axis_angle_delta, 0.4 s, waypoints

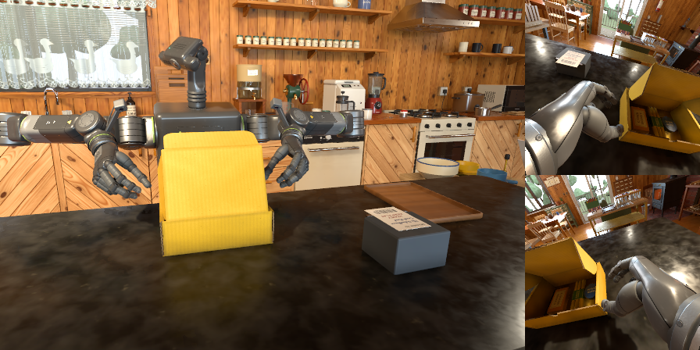R 504 -193 109, 33 70 -64, 90 -43 0, 44, tips 15 17 124, 24 76 125, 6 76 125, -10 40 65, -21 39 59. L 514 125 109, 28 -72 -64, -93 -37 0, 44, tips 15 -17 124, 24 -76 125, 6 -76 125, -10 -41 65, -21 -39 58. Base. Camera 1322 -163 353, -92 29 -27, 30 95 1

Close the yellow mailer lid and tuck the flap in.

right position: 0.0 -0.3 0.0; rotation: -0.26 0.20 0.94 1.8; gripper: 4.3; thumb: 0.0 0.0 0.0; index: 0.0 0.0 0.0; middle: 0.0 0.0 0.0; ring: 0.0 0.0 0.1; little: 0.0 0.0 0.0
left position: 0.0 0.3 0.1; rotation: 0.35 -0.02 -0.94 1.8; gripper: 4.4; thumb: 0.0 0.0 0.0; index: 0.0 -0.1 0.0; middle: 0.0 0.0 0.0; ring: 0.0 0.0 0.1; little: 0.1 0.0 0.1
base: 0.0 0.0 0.0
